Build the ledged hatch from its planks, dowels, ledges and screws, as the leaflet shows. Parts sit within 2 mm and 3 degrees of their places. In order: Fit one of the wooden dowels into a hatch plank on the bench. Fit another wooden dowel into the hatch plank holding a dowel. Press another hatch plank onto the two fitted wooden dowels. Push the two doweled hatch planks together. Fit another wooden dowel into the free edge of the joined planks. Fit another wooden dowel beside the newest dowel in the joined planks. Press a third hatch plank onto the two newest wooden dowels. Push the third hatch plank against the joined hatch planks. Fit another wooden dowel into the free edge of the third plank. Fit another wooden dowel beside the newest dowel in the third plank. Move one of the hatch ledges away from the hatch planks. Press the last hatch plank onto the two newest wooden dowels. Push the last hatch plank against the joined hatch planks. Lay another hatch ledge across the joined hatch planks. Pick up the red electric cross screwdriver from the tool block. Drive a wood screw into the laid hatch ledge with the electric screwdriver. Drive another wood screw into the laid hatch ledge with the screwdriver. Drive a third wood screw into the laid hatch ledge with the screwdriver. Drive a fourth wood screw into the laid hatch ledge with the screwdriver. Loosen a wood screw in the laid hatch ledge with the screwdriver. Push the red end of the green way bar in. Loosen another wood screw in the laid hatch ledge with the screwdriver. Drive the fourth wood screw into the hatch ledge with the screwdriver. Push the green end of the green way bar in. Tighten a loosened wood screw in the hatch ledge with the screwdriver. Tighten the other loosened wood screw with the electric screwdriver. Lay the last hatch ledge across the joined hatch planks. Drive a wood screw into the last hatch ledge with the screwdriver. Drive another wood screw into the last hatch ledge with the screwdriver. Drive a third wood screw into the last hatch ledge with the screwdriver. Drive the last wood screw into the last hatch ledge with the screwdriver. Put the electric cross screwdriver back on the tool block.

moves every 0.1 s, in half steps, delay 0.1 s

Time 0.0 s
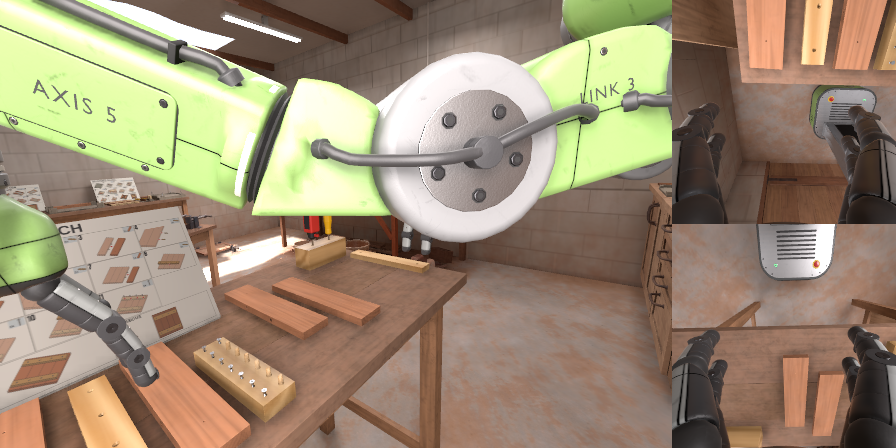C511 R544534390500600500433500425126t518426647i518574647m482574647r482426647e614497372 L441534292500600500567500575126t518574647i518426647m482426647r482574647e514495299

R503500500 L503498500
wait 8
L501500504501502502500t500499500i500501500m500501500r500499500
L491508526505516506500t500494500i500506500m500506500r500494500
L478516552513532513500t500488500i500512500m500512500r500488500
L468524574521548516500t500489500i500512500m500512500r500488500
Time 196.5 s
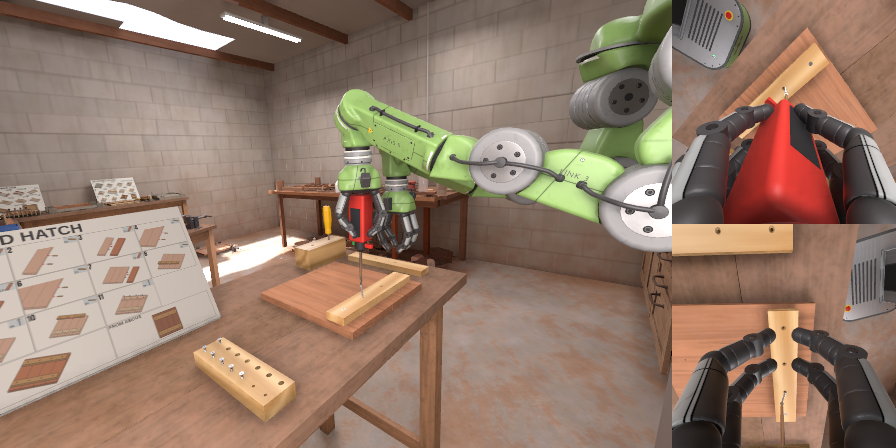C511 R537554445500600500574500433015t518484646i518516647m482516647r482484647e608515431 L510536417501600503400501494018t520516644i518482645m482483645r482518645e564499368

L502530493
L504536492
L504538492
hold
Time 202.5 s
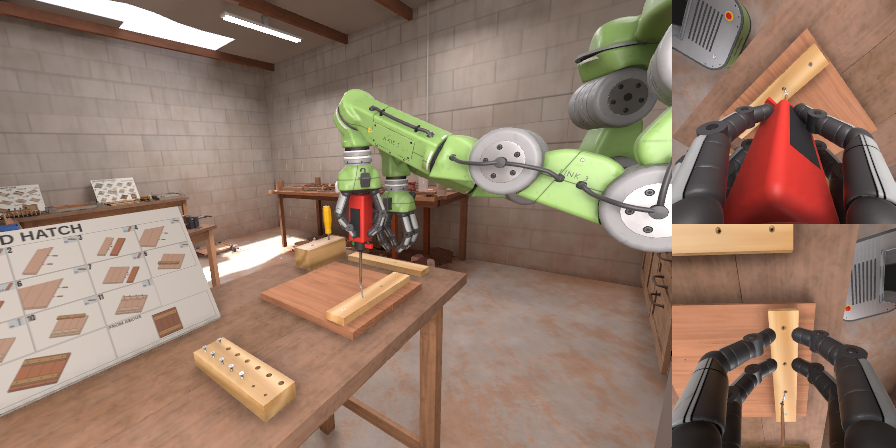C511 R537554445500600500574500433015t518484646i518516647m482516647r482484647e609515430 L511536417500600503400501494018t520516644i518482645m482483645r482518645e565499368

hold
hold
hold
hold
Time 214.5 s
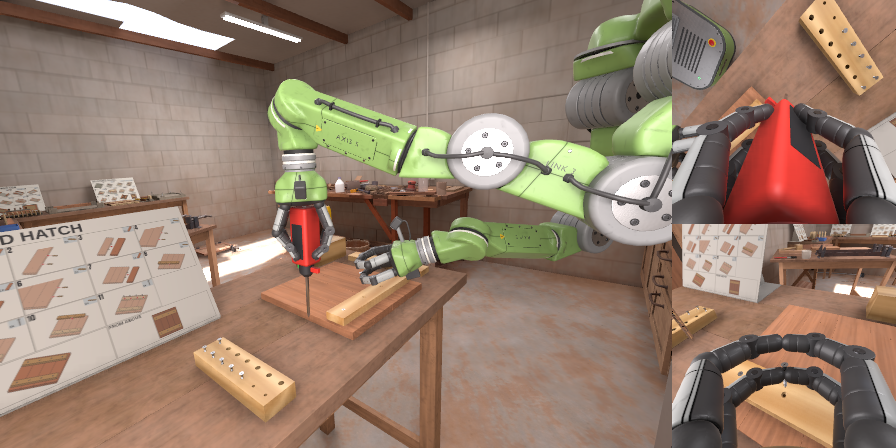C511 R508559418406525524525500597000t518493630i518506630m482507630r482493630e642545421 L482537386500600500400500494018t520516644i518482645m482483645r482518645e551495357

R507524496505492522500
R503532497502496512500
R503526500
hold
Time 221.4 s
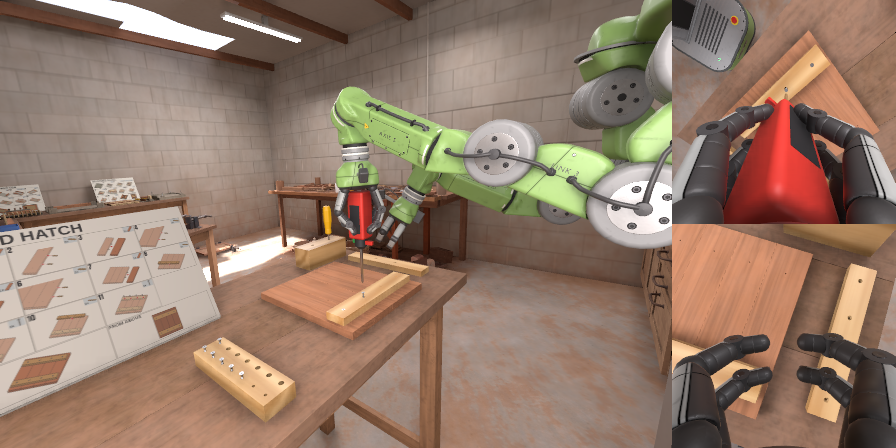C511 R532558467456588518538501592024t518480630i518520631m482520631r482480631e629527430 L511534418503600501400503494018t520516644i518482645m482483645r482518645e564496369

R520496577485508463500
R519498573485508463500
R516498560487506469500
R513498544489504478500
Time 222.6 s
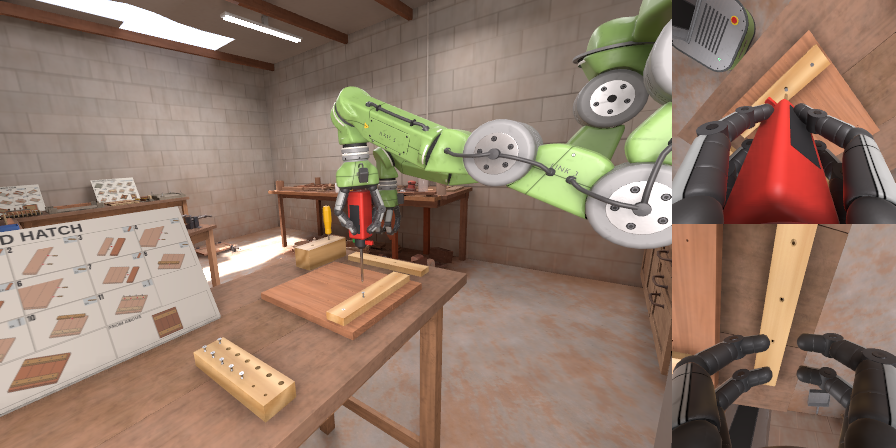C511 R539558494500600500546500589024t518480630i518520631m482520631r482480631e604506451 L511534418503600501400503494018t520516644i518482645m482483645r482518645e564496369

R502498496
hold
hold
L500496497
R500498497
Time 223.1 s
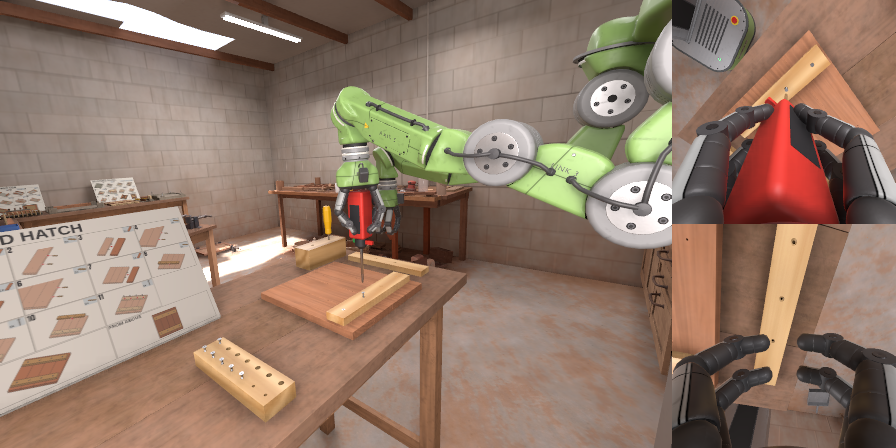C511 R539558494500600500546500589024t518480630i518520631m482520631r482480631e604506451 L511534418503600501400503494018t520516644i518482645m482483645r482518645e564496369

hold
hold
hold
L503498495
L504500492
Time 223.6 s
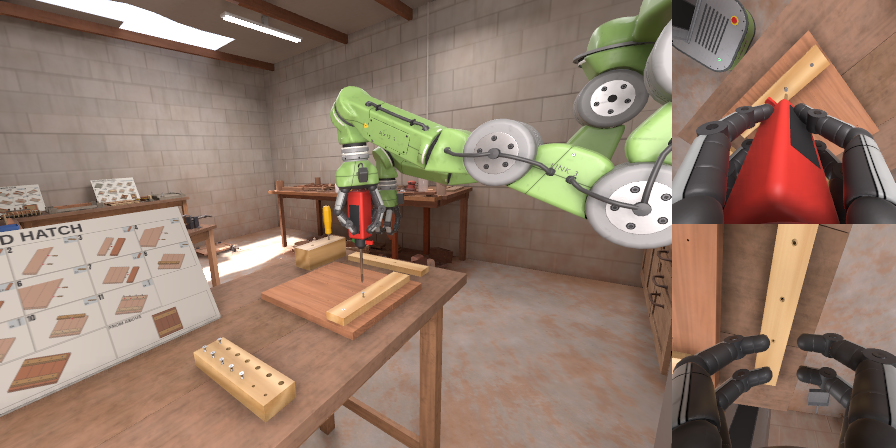C511 R539558493500600500546500589024t518480630i518520631m482520631r482480631e604506451 L511534417503600501400503494018t520516644i518482645m482483645r482518645e564496368

L503504495
L503510497
L503516497
L502520496
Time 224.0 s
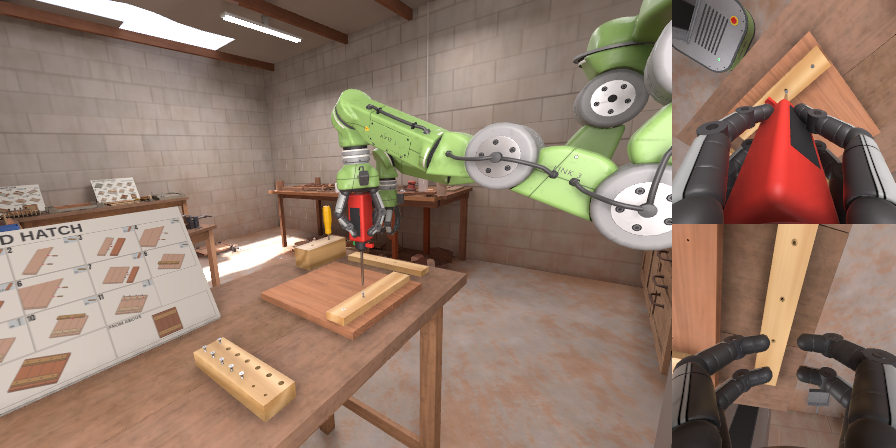C511 R539558493500600500546500589024t518480630i518520631m482520631r482480631e604506451 L511537417503600501400503494018t520516644i518482645m482483645r482518645e564498368

L502520496
L502524496
L503524495
L505524493e500516497
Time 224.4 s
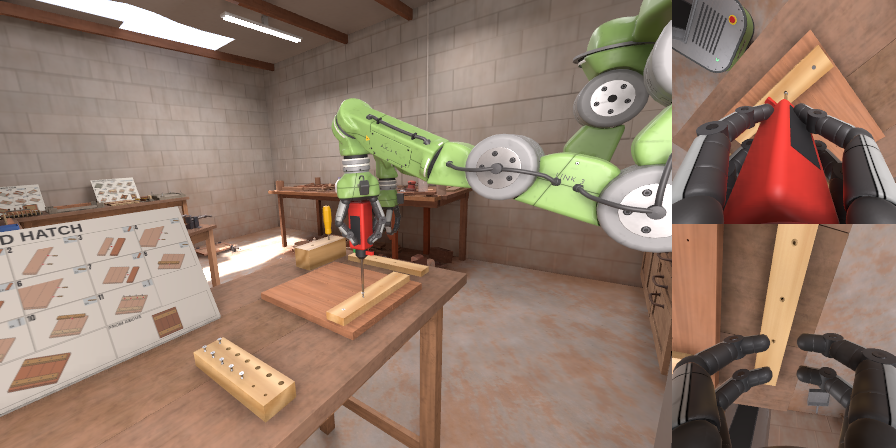C511 R539558493499600500546500589024t518480630i518520631m482520631r482480631e604506451 L511540417503600501400503494018t520516644i518482645m482483645r482518645e565502368

L503526495e502514499
L501528494e498512501
Le498510501
L501524494
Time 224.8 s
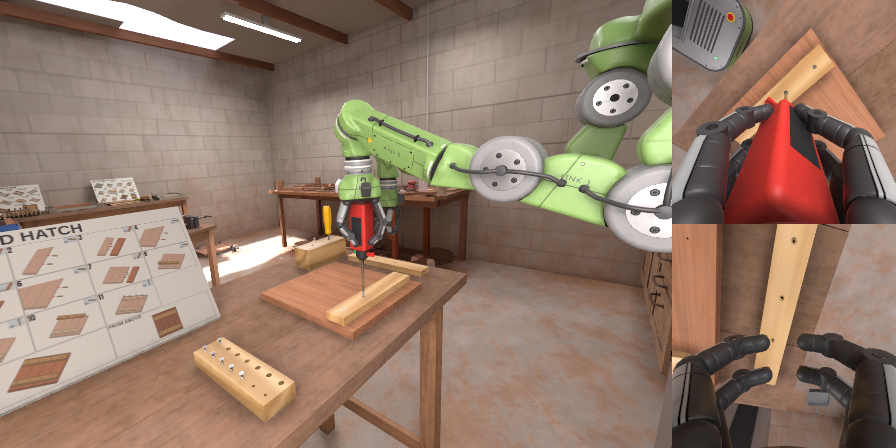C511 R539558493499600500546500589024t518480630i518520631m482520631r482480631e604506451 L511541417502600502400502493018t520516644i518482645m482483645r482518645e565502367

hold
L502524496
L501524494
L501524494
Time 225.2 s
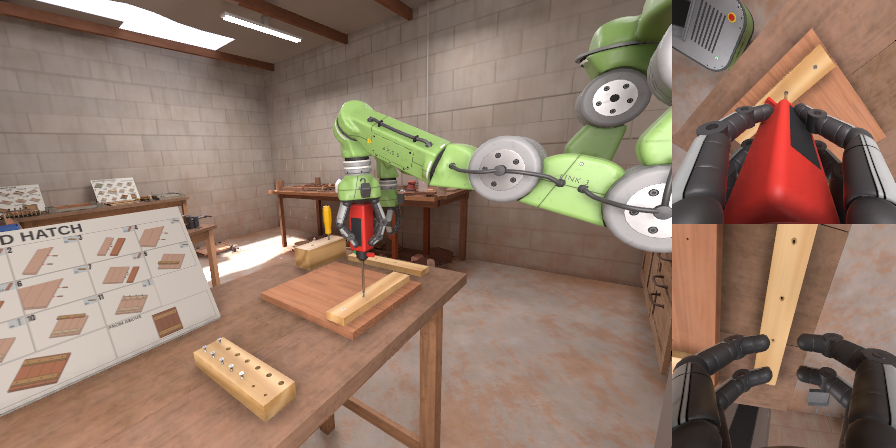C511 R539558493499600500546500589024t518480630i518520631m482520631r482480631e604506452 L511541417503600502400503493018t520516644i518482645m482483645r482518645e565502367

L501524494
L502524496
L502524496
L501524494
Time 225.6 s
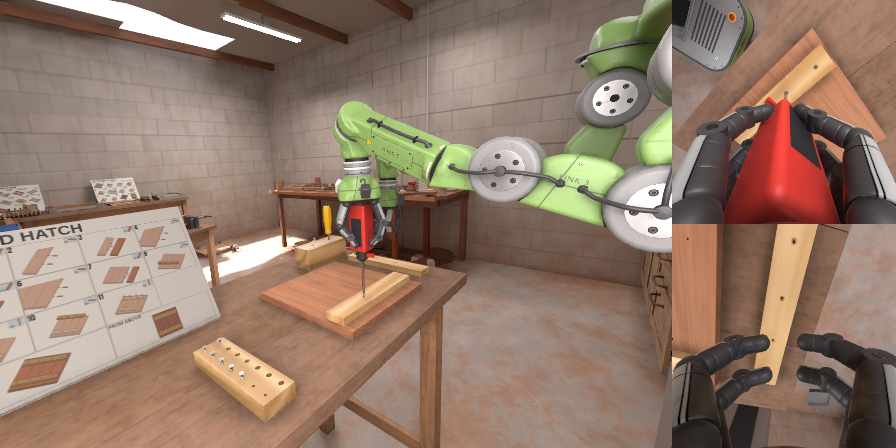C511 R539558493499600500546500589024t518480630i518520631m482520631r482480631e604506452 L511542417503600502400503493018t520516644i518482645m482483645r482518645e565502367

L502524493
L502524493
L501524494
Re498502501 L501524494e503506497
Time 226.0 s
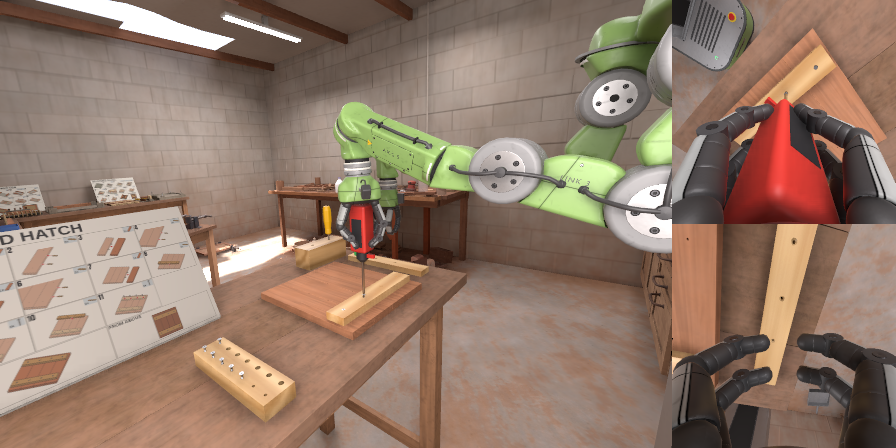C511 R539558493499600500546500589024t518480630i518520631m482520631r482480631e604506452 L511542417503600502400503493018t520516644i518482645m482483645r482518645e565503367

Re498504501 L502524496e503502497
Re498504501 L502524496e504504499
Re498504501 L501524494e503508497
L501524494
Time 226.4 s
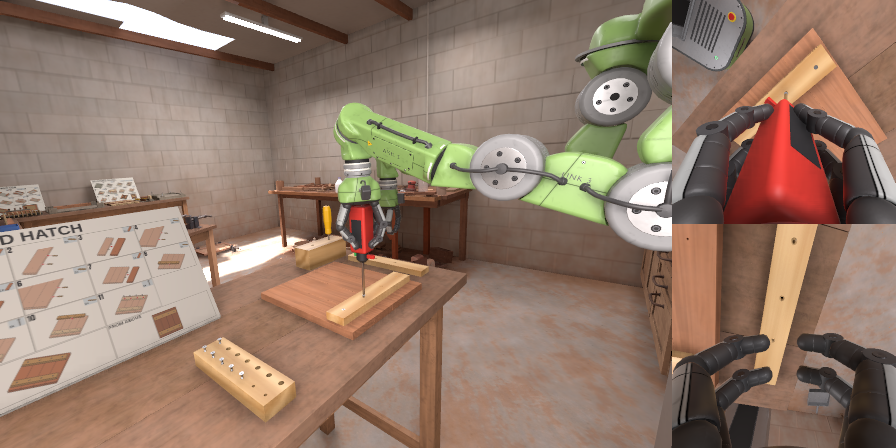C511 R539558493499600500546500589024t518480630i518520631m482520631r482480631e603507452 L511542417503600502400503493018t520516644i518482645m482483645r482518645e565501367

L501526494
hold
hold
hold
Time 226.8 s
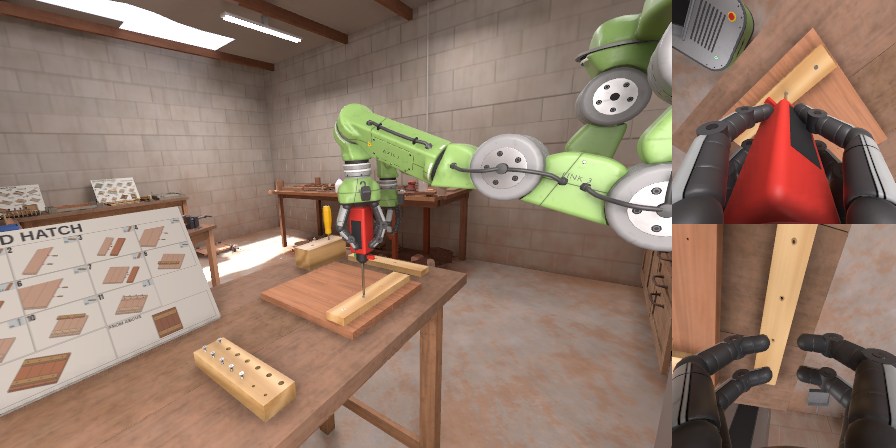C511 R539558493499600500546500589024t518480630i518520631m482520631r482480631e603507452 L511543417503600502400503493018t520516644i518482645m482483645r482518645e565502367

L503526495
hold
hold
L501526494
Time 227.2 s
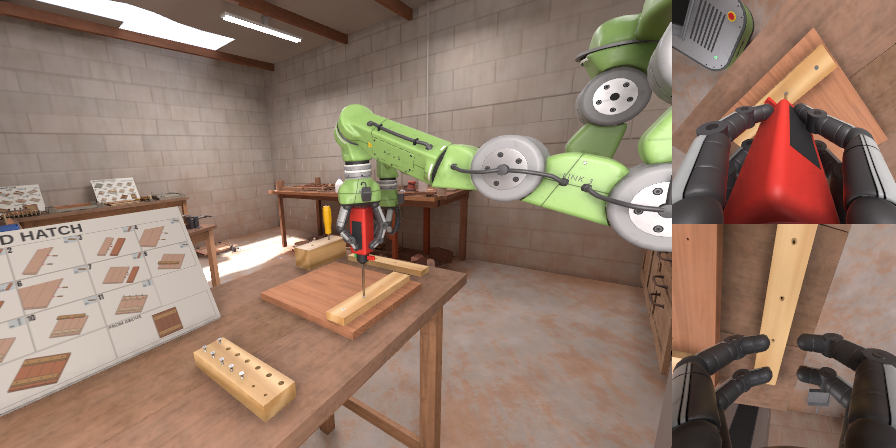C511 R539558493499600500546500589024t518480630i518520631m482520631r482480631e603507452 L511543417503600502400503492018t520516644i518482645m482483645r482518645e565502367

hold
L501526494
hold
hold
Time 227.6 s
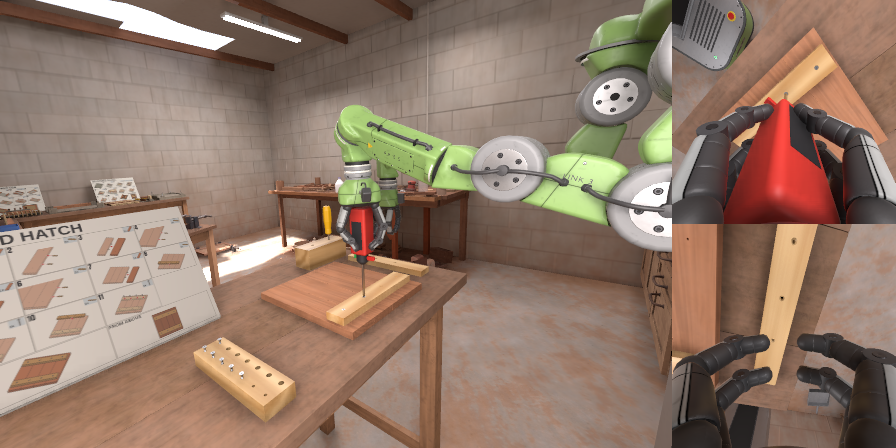C511 R539558493499600500546500589024t518480630i518520631m482520631r482480631e603507452 L511543417503600502400503492018t520516644i518482645m482483645r482518645e565502367

hold
hold
hold
hold
hold
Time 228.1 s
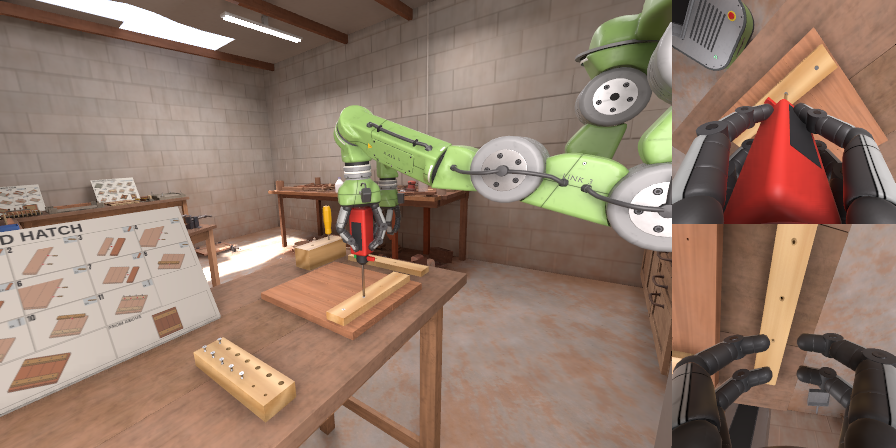C511 R539558493499600500546500589024t518480630i518520631m482520631r482480631e603507452 L511544417503600502400503492018t520516644i518482645m482484645r482518645e565502367

L502514496
L500502497
L500490500
L500476500
L501460494
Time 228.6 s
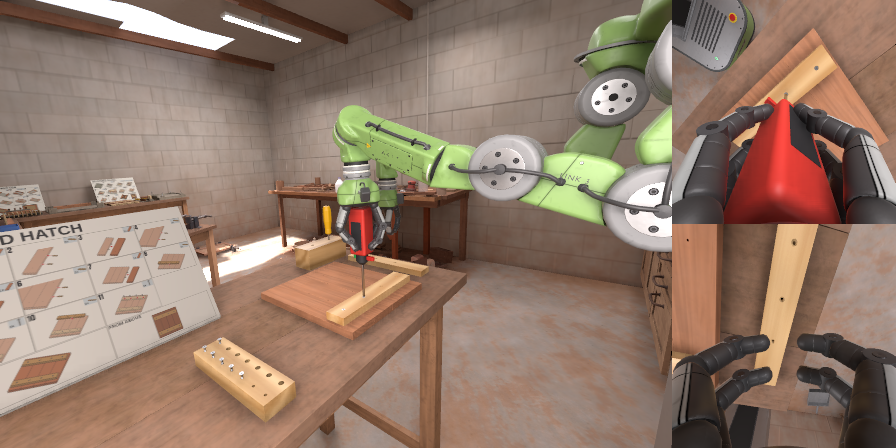C511 R539559494500600500546500589024t518480630i518520631m482520631r482480631e604507451 L511543417504600501400504493018t520516644i518482645m482483645r482518645e565500367

L496450485
L479456468e482476494
L460470452e473488489
L442482436e465494483
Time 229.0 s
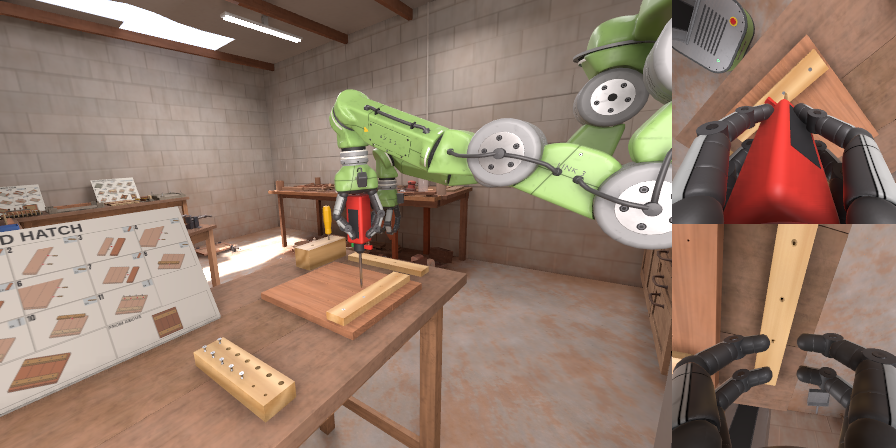C511 R539558493499600500546500589024t518480630i518520631m482520631r482480631e604507451 L508535413503600501400503494018t520516644i518482645m482483645r482518645e563496366

L432490424e462492477
L429494418e460490474
Re497500503 L429494418e460488474
L432494419
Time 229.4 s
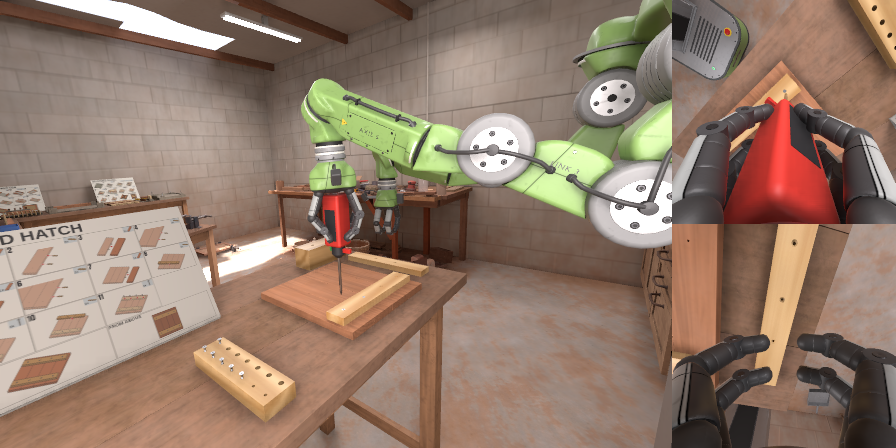C511 R539558493500600500546500589024t518480630i518520631m482520631r482480631e604507451 L495533400504600501400504494018t520516644i518482645m482483645r482518645e557494362

L432494419
L432492421
L429492421
L431494420e444496474
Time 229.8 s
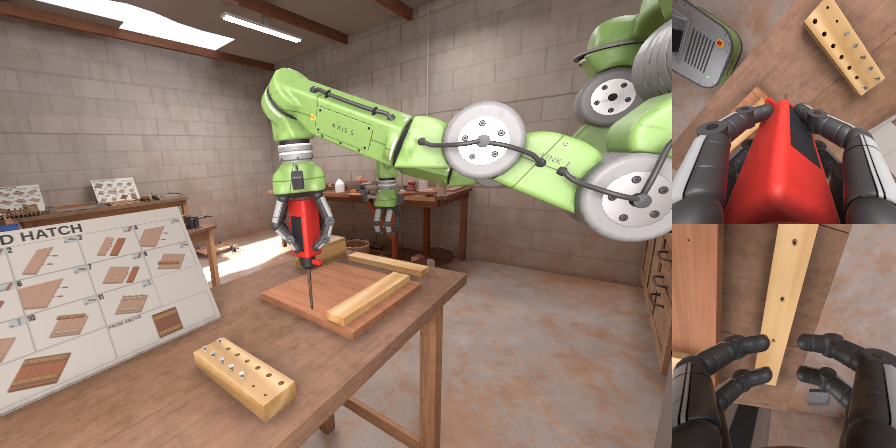C511 R539558493500600500546500589024t518480630i518520631m482520631r482480631e604507451 L481532383504600501400504494018t520516644i518482645m482483645r482518645e548491356

Re497488500 L431494420e466506484
L431494420e443490472
L432492421e442480471
L444502432e451486473
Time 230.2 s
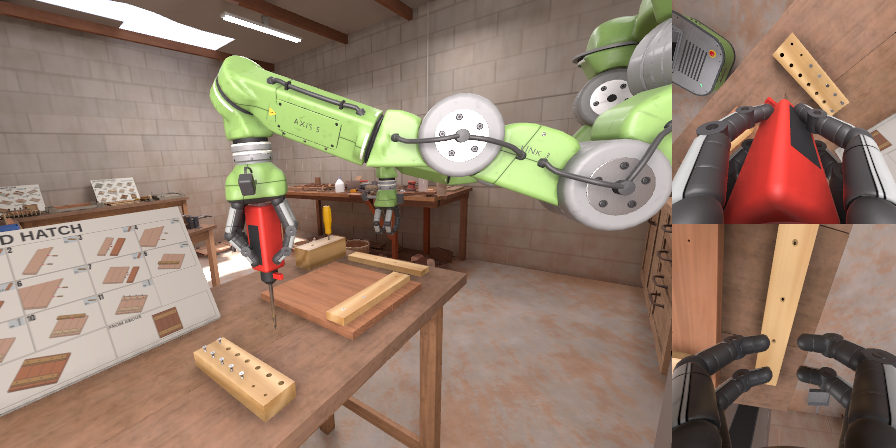C511 R539558493499600500546500589024t518480630i518520631m482520631r482480631e604505451 L466532367504600501400504494018t520516644i518482645m482483645r482518645e537489350

L455510449e465492477
Re495498504 L474520472e478508489
L494528489
L503520500
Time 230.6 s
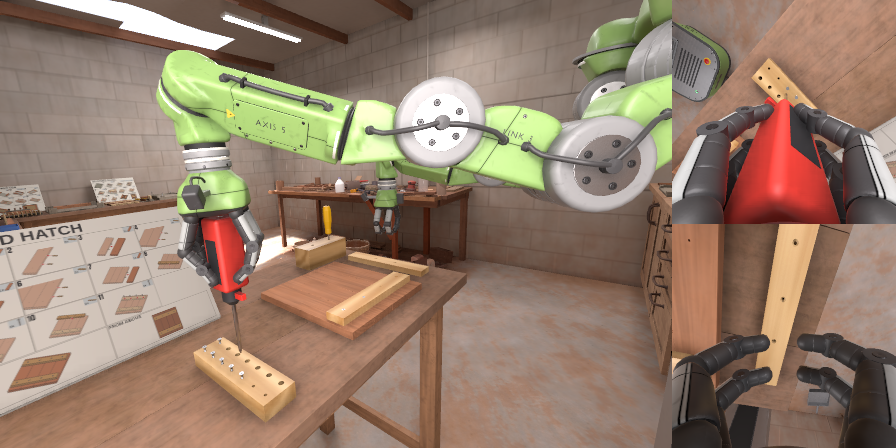C511 R539558493500600500546500589024t518480630i518520631m482520631r482480631e604506451 L456535355504600501400504494018t520516644i518482645m482483645r482518645e529487345

hold
hold
hold
hold
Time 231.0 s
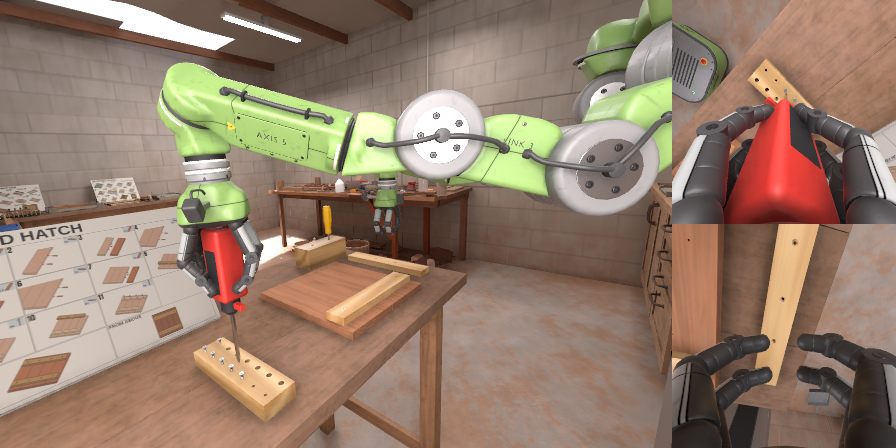C511 R539558493500600500546500589024t518480630i518520631m482520631r482480631e604506451 L456538355503600501400503494018t520516644i518482645m482483645r482518645e529490345

hold
L507496502
L507494502
hold
hold
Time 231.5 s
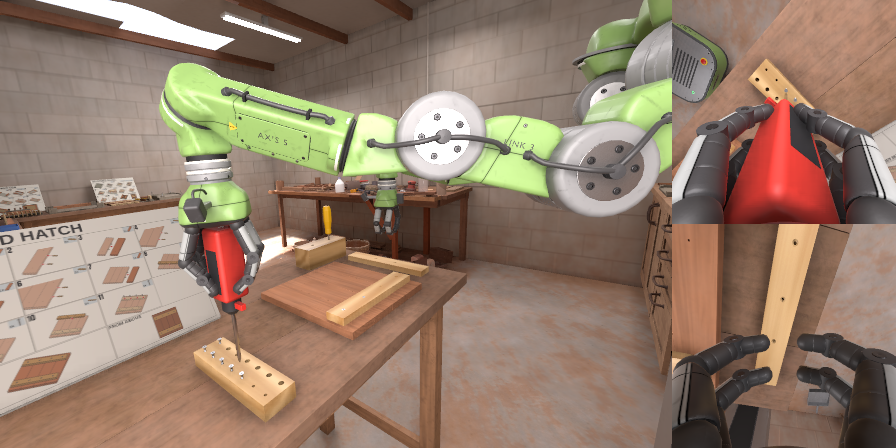C511 R539558493500600500546500589024t518480630i518520631m482520631r482480631e604506451 L456537356503600501400503493018t520516644i518482645m482483645r482518645e530490345

hold
L504506499
L506516498
L506520498
L504516499
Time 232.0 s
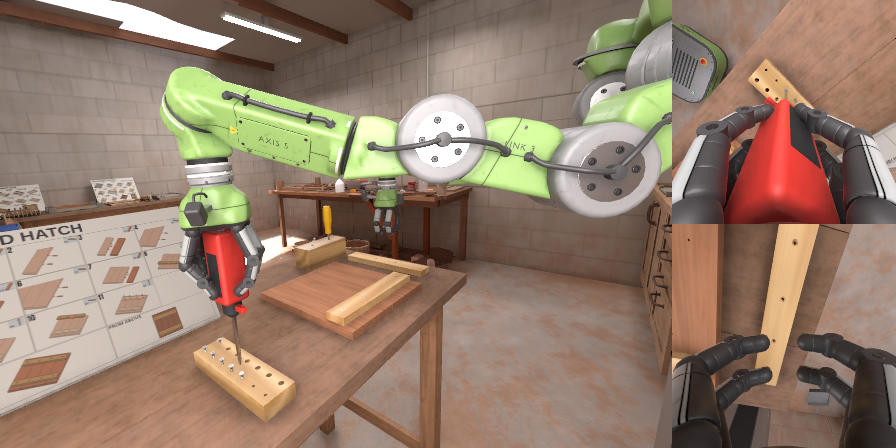C511 R539558493500600500546500589024t518480630i518520631m482520631r482480631e604506451 L456540355503600501400503494018t520516644i518482645m482483645r482518645e530492345

L504512499
L506512498
L507508499
L506508501
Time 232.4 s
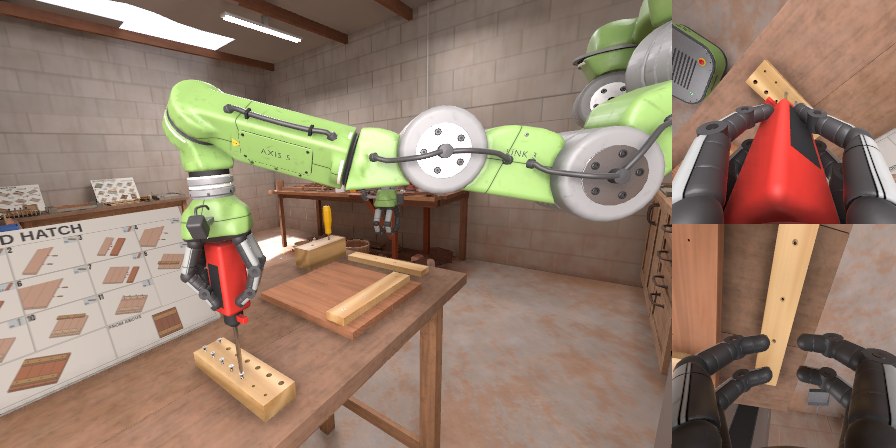C511 R539558493500600500546500589024t518480630i518520631m482520631r482480631e604506451 L456543355503600501400503494018t520516644i518482645m482483645r482518645e530495344

L506508501
hold
hold
hold
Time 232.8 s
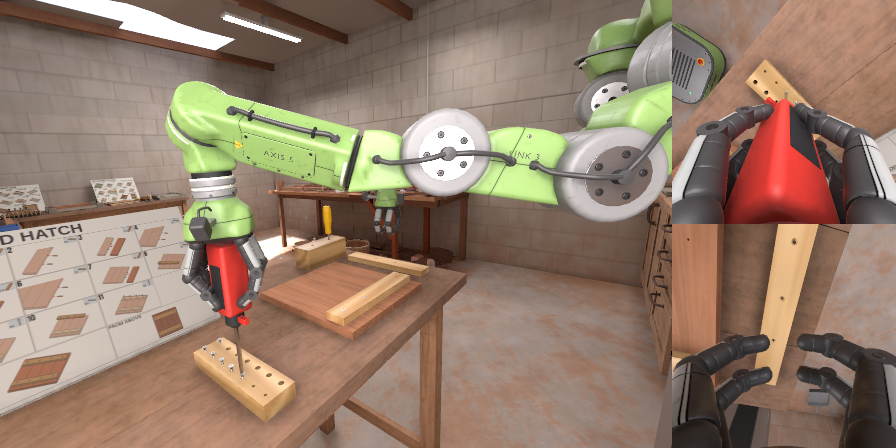C511 R539558493500600500546500589024t518480630i518520631m482520631r482480631e604506451 L457543355502600501400502493018t520516644i518482645m482483645r482518645e530495344

L502498499
L502484499
L502458499
L504434502
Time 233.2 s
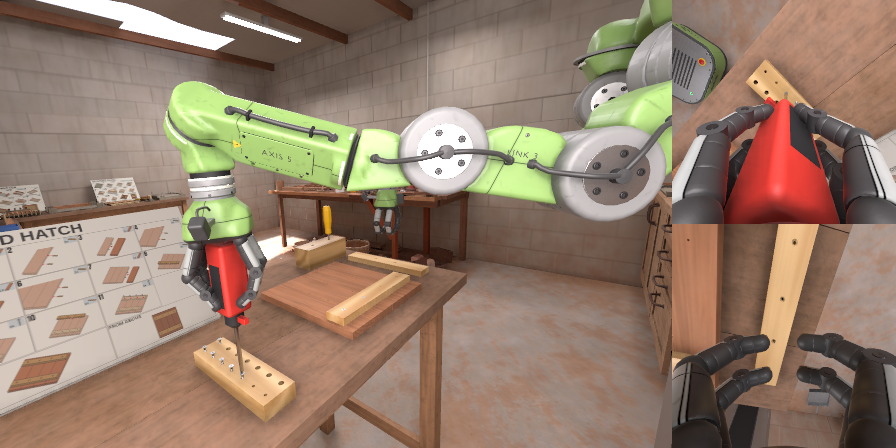C511 R539558493500600500546500589024t518480630i518520631m482520631r482480631e604506451 L456543355503600501400504493018t520516644i518482645m482483645r482518645e530494344

L513432510
L526444522
L544464544
L560478562
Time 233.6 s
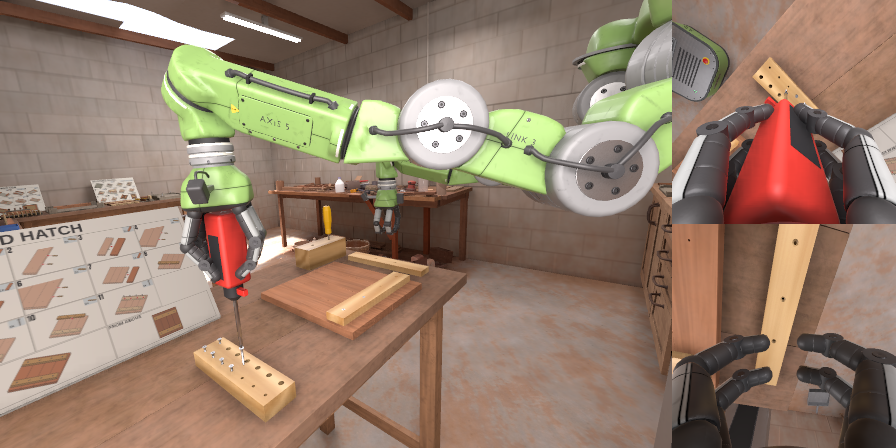C511 R539558493500600500546500589024t518480630i518520631m482520631r482480631e604506451 L459530358503600501400503494018t520516644i518482645m482483645r482518645e533486347

L571490576
L576492582
L580494584
L580494584
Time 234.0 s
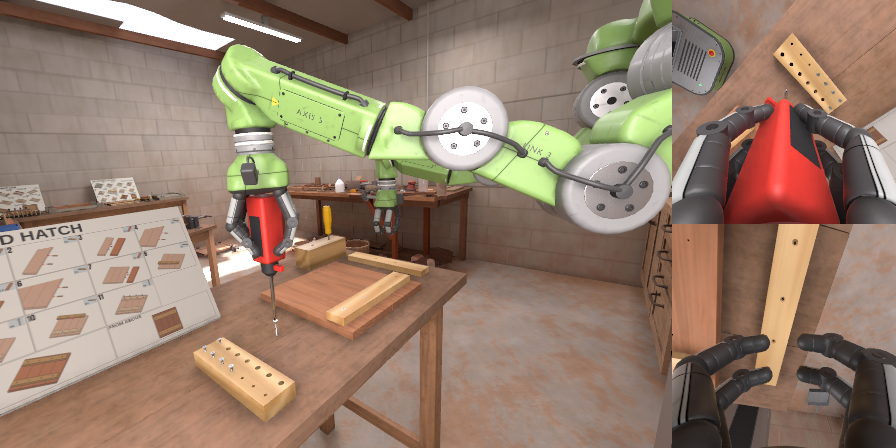C511 R539558493500600500546500589024t518480630i518520631m482520631r482480631e604506451 L471529371502600501400502494018t520516644i518482645m482483645r482518645e541489352

L580494584
L578494584
L578494584
L578496584
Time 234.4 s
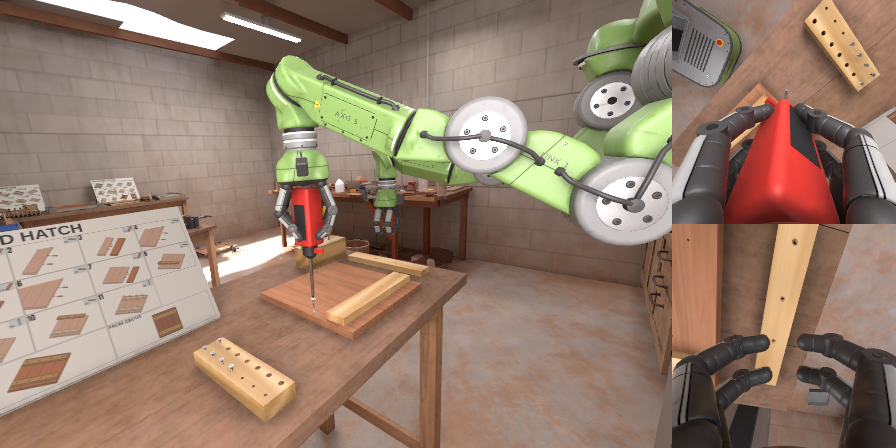C511 R539558493500600500546500589024t518480630i518520631m482520631r482480631e604506451 L488528391502600501400502494018t520516644i518482645m482483645r482518645e554491360

L579496583
L579494583
L578494581
L576494582
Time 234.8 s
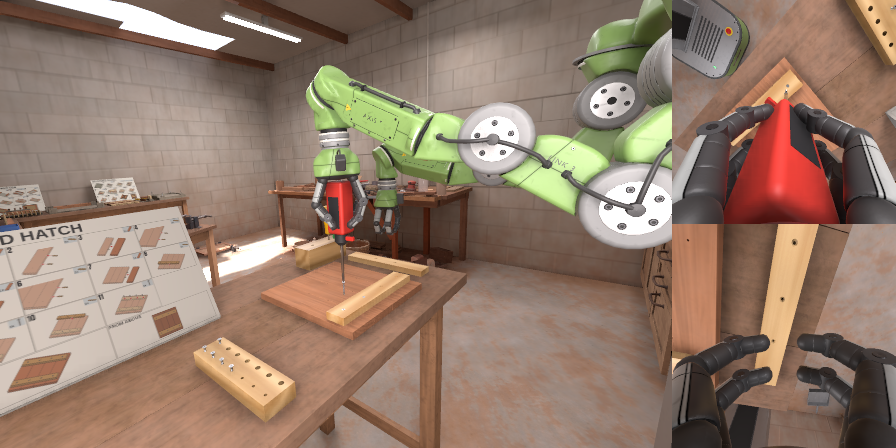C511 R539558493500600500546500589024t518480630i518520631m482520631r482480631e604506451 L503527408503600501400503493018t520516644i518482645m482483645r482518645e562491366

L576494582
L575496578
L568502569
L555510556
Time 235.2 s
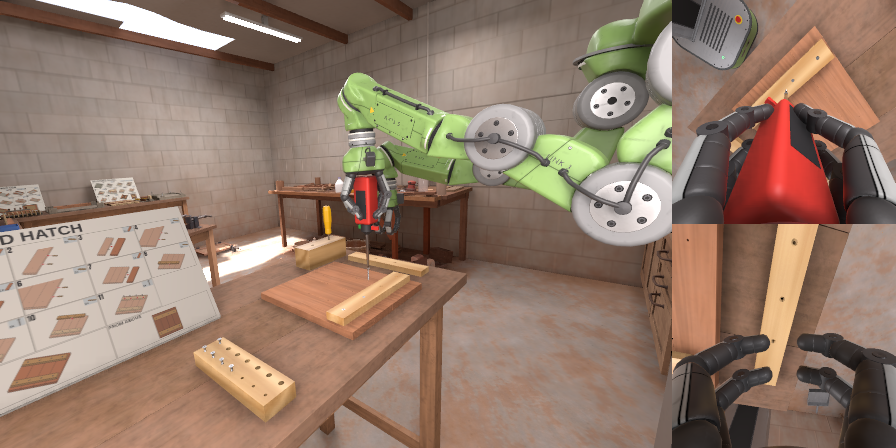C511 R539558494500600500546500589024t518480630i518520631m482520631r482480631e604506451 L518527425503600500400503493018t520516644i518482645m482483645r482518645e567491373

L532522533
L515530511
L503522497
hold
